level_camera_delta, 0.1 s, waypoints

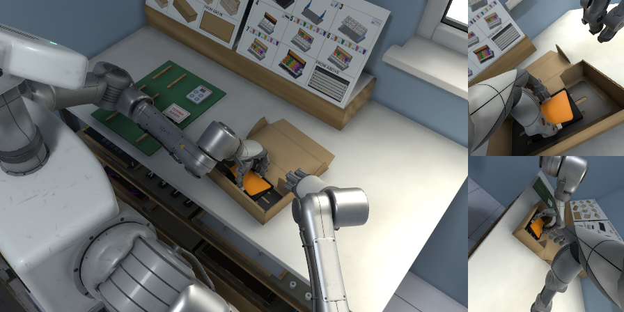R 203 958 628, 24 94 24, -60 -5 79, 104, tips 7 -26 126, 25 129 124, 7 129 125, -12 129 121. L 68 1042 786, 2 100 -7, -73 -4 -68, 59, tips 11 -7 134, 25 -82 136, 7 -82 136, -11 -81 132. Base. Camera 1854, 1 77 64, 100 -1 0

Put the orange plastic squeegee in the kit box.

R500500500499500500500t500499499i500500500m500500500r500500500 L500500500500500500516t499506500i500488500m500487500r500487500 B500500500
